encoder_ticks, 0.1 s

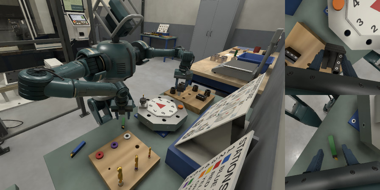R joints 110 63 -125 139 -85 66 118, 265 -194 856, -15 17 -97, 75 66 0, 52. L joints 90 47 -81 110 93 -99 -4, 429 188 953, 0 0 -100, -92 -39 0, 46. Torso joints 335. Base. Camera 687 -593 1350, -51 69 -51, 79 61 4
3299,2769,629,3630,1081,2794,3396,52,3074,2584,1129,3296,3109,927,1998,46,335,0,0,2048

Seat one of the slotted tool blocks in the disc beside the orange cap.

3298,2770,629,3631,1080,2794,3396,52,3075,2528,1138,3297,3114,919,1823,36,336,0,0,2048
